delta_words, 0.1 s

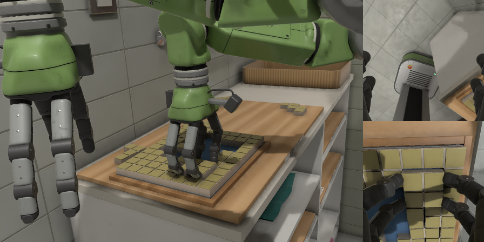R 8 275 578, 0 100 0, -54 0 -84, 46, tips 19 -31 146, 18 31 146, -18 31 146, -18 -31 146. L -144 162 347, 0 100 0, -14 0 99, 126, tips 18 74 147, 18 -74 147, -18 -74 147, -18 74 147. Base. Camera 330, -2 31 95, 100 8 0

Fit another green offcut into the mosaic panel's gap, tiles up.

R right 0 tipright 1 open 1t500499500i500501500m500501500r500499500 L right 0 B500500500
